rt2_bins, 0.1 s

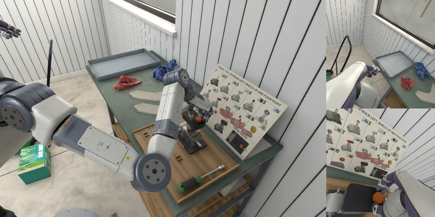R 406 -630 196, 0 1 -100, 34 -94 -1, 30, tips 16 24 124, 24 69 125, 6 69 125, -10 41 59, -22 41 53. L 519 273 436, 25 -72 -64, -91 -41 11, 96, tips 15 12 123, 21 -106 124, 4 -106 125, -13 -107 122, -28 -104 102. Camera -219 -630 739, 75 18 -63, 23 -97 0

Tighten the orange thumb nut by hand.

0 128 129 128 127 129 168 173 128 128 128 128 128 128 128 128 128 127 129 127 128 128 127 128 128 128 128 128 128 0 128 128 128 128 128 128 128 128 128 128 128 128 128 128 128
